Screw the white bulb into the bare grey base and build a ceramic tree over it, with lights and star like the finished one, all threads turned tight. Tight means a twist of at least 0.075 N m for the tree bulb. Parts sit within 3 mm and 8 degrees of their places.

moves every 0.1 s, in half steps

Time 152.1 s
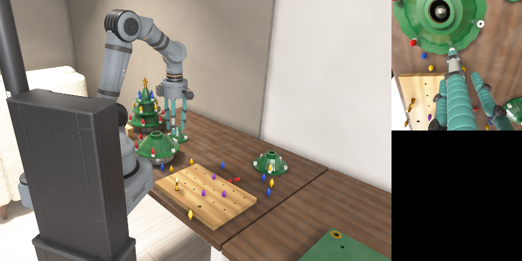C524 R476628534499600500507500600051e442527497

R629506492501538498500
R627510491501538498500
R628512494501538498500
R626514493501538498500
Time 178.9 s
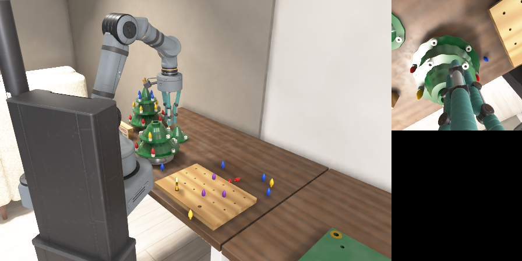C524 R470625546500600500579500439017e437530501

R488516580504486502500
R492524558504490502500
R496524533504494500500
R499518517
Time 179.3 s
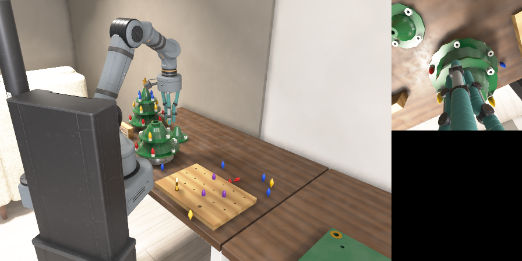C524 R469629557499600501583501445017e440534510

R498510505
R500504500500500500500
hold
hold
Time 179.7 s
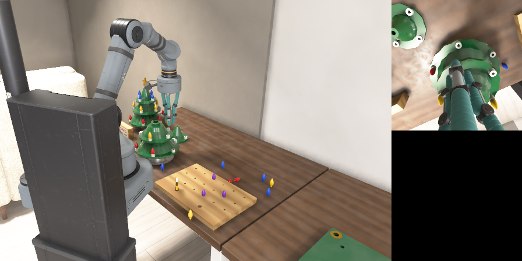C524 R469630557499600501583501445017e440534510

hold
R500504500
R502508501
R502510501
R500510500
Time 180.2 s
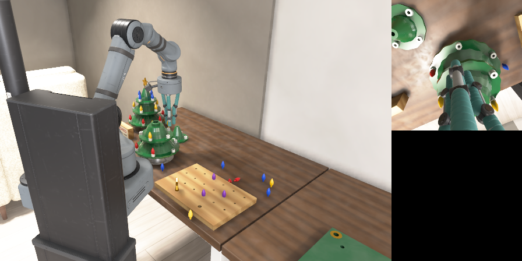C524 R469632557499600501583501445017e440535511

R498510499
R500510500
R500510500
R500510500
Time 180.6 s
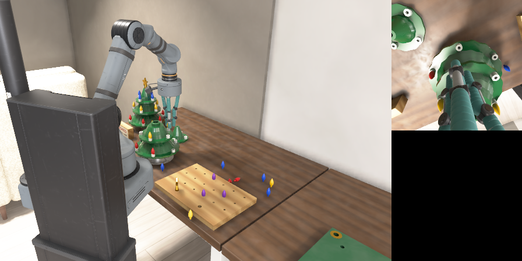C524 R469634557499600501583501445017e440535511

R500506500
hold
hold
R500500500500500500512
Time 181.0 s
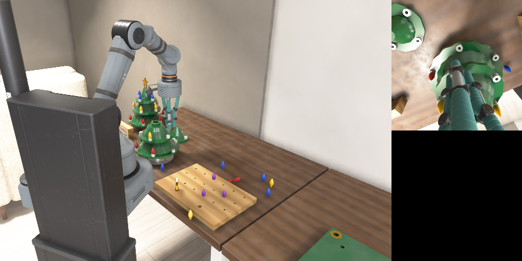C524 R469635557499600501583501445017e440535512

hold
hold
hold
hold
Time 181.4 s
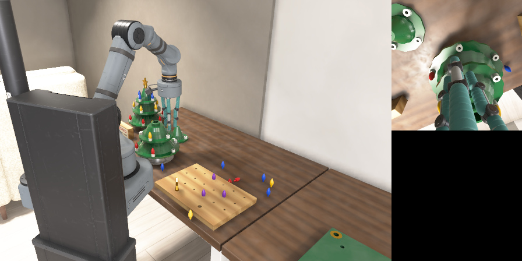C524 R469635557499600501583501445029e440535512

hold
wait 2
R500488500
R501474498
R509454495500504500500
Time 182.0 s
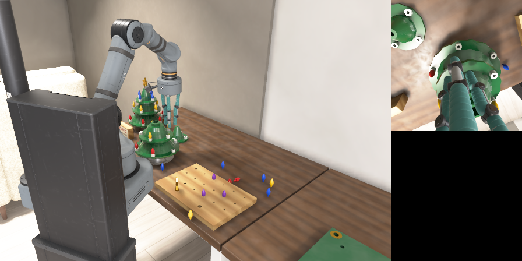C524 R469631557499600501583501444029e440534511

R521440487500508500500
R544444469500516500500
R569456454500524500500
R589478439499532502500e534496478
